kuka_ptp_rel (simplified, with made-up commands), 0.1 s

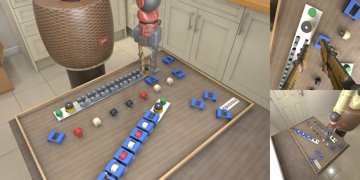R joints 8 20 42 95 1 23 69, 524 -65 74, -1 1 -100, 98 20 0, 29. Torso joints 367. Base. Camera 940 -641 599, -48 57 -67, 78 63 -2

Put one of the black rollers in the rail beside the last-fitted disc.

PTP_REL {A1 2.34, A2 0.98, A3 -0.56, A4 -1.30, A5 -0.30, A6 0.78, A7 1.47}
